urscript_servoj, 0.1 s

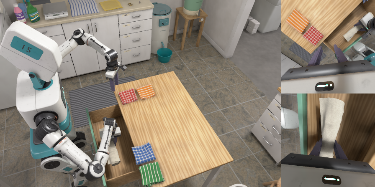R joints 47 47 -72 116 62 -90 -25, 341 -189 745, -8 0 -100, 100 0 -8, 46. L joints 113 21 -99 89 111 -90 29, 465 69 1032, 0 0 -100, -60 -80 0, 51. Torso joints 346. Base. Camera 290 -924 2077, 23 63 -75, 94 -33 1
servoj([0.8186, 0.8163, -1.2633, 2.0237, 1.0851, -1.5785, -0.4410]) # right
rq_move(164) # right
servoj([1.9675, 0.3712, -1.7260, 1.5489, 1.9381, -1.5727, 0.5051]) # left
rq_move(153) # left
set_torso([0.346])
set_base([0.000, 0.000, 0.0000])

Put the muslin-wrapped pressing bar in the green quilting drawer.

servoj([0.7542, 0.8074, -1.3008, 1.9432, 1.0429, -1.5081, -0.4869]) # right
rq_move(184) # right
set_base([0.000, 0.000, -0.0003])
